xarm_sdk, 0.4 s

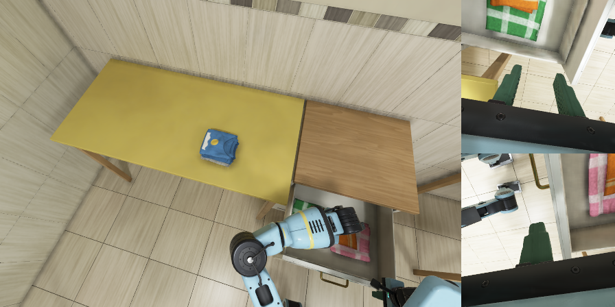R 319 -74 829, -8 -1 -100, 100 0 -8, 0. L 479 204 938, -1 0 -100, -100 0 1, 46. Base. Camera 308 508 1787, 41 13 -90, 29 -96 -1
right.set_servo_cartesian([319.0, -73.9, 829.4, -175.3, 0.3, 90.1])
right.set_gripper_position(0)
left.set_servo_cartesian([478.7, 204.4, 938.3, 179.3, 0.0, -90.1])
left.set_gripper_position(359)
base.move(0.0, 0.0, 0.0)

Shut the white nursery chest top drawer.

right.set_servo_cartesian([319.9, -65.3, 776.4, -186.6, 0.3, 90.1])
left.set_servo_cartesian([478.8, 204.3, 938.3, 179.3, 0.0, -90.1])
base.move(0.0, 0.2, 0.0)
